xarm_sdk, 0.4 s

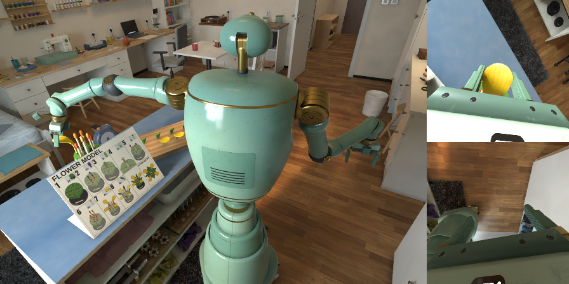R 350 -558 43, 0 -1 -100, 0 -100 1, 110. L -45 871 222, -16 32 -93, 88 48 1, 55. Base. Camera -783 -187 876, 78 27 -57, 29 -95 -5
right.set_servo_cartesian([349.6, -558.1, 42.8, 179.4, -0.1, -0.3])
right.set_gripper_position(850)
left.set_servo_cartesian([-44.5, 870.6, 221.7, 179.2, -20.8, 119.0])
left.set_gripper_position(423)
base.move(0.0, 0.0, 0.0)

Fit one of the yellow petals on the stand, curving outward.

right.set_servo_cartesian([349.7, -558.1, 42.7, 179.4, -0.1, -0.3])
left.set_servo_cartesian([-43.7, 870.6, 217.2, 179.2, -20.7, 119.0])
left.set_gripper_position(346)
